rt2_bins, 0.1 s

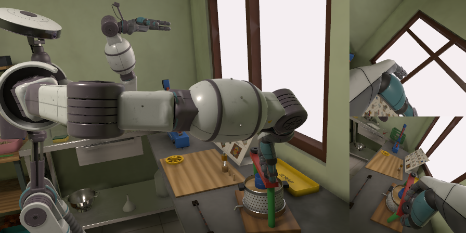R 639 -622 219, 2 -1 -100, 51 86 0, 44, tips 21 26 154, 34 90 154, 10 89 155. L 610 94 721, 71 -68 -17, -69 -72 3, 119, tips 21 14 152, 30 -130 154, 6 -130 154. Base. Camera 109 -1245 631, 35 90 -26, 92 -38 -11

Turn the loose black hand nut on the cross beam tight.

0 128 128 127 128 128 155 162 128 128 128 128 128 128 128 128 128 128 128 128 128 128 128 0 128 128 128 128 128 128 128 128 128 128 128 128
